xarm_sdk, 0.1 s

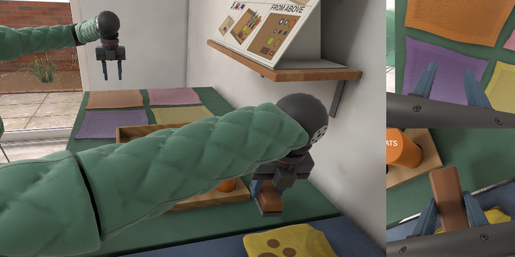R 873 -491 90, 6 30 -95, 98 -18 0, 41. L 553 237 153, 0 1 -100, 100 0 0, 44. Base. Camera 587 -893 460, 24 86 -44, 97 -25 4
right.set_servo_cartesian([873.0, -491.3, 89.8, 179.7, -17.6, 79.9])
right.set_gripper_position(320)
left.set_servo_cartesian([553.3, 237.3, 153.0, 179.9, -0.3, 89.9])
left.set_gripper_position(342)
base.move(0.0, 0.0, 0.0)

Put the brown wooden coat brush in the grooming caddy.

right.set_servo_cartesian([825.0, -492.7, 99.9, 180.1, -17.7, 79.8])
right.set_gripper_position(274)
